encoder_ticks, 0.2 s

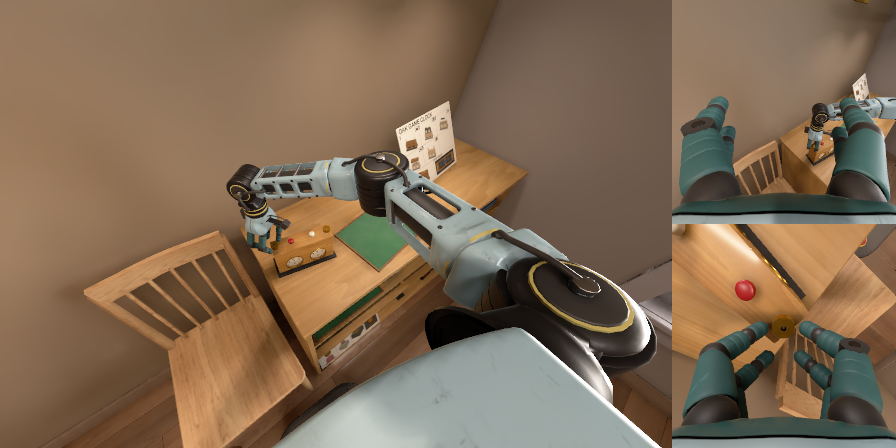R joints 82 17 -98 61 -92 77 99, 568 -97 131, 0 0 -100, -59 80 0, 31, tips 18 -24 131, 19 23 131, -19 19 130, -19 -19 130. L joints 25 55 21 141 -98 66 -75, 436 198 561, 79 -60 -14, -61 -79 -1, 112, tips 19 66 131, 19 -66 131, -19 -66 131, -19 66 131. Torso joints 775. Base. Head -33 48. Camera 119 -42 673, 55 -37 -75, -55 -83 0
2979,2240,935,2747,1001,2926,3173,31,18,-24,131,19,23,131,-19,19,130,-19,-19,130,2334,2677,2281,3654,929,2799,1195,112,19,66,131,19,-66,131,-19,-66,131,-19,66,131,775,0,0,2048,1668,2599

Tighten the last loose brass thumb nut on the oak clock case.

2981,2245,931,2777,997,2926,2817,30,18,-24,130,19,23,131,-19,22,131,-19,-22,131,2334,2677,2281,3654,929,2799,1195,112,19,66,131,19,-66,131,-19,-66,131,-19,66,131,775,0,0,2048,1668,2599
